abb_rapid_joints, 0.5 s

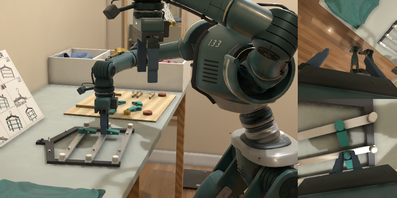R joints 67 56 -77 115 76 -90 75, 402 -232 34, 0 -1 -100, -30 -96 1, 23. L joints 145 63 -115 103 -61 109 -140, 371 330 346, 0 0 -100, 0 -100 0, 110. Torso joints 346. Base. Camera 586 1377 556, -20 -95 -25, -98 20 2
T_ROB_R: MoveAbsJ [66.7,55.9,-77.2,115.2,75.5,-89.8,75.1], vmax, fine, tool0;
T_ROB_R: g_MoveTo 23.3;
T_ROB_L: MoveAbsJ [145.5,63.0,-114.7,103.4,-60.5,109.3,-139.9], vmax, fine, tool0;
T_ROB_L: g_MoveTo 110.0;
Set_torso [345.8];
Set_base [0.0,0.0,0.0];

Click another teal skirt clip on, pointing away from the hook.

T_ROB_R: MoveAbsJ [66.5,55.9,-77.2,115.1,75.3,-89.4,75.0], vmax, fine, tool0;
T_ROB_R: g_MoveTo 13.3;
T_ROB_L: MoveAbsJ [145.4,63.2,-114.7,103.7,-60.6,109.2,-139.8], vmax, fine, tool0;
Set_torso [347.3];
Set_base [-0.2,-0.2,0.0];
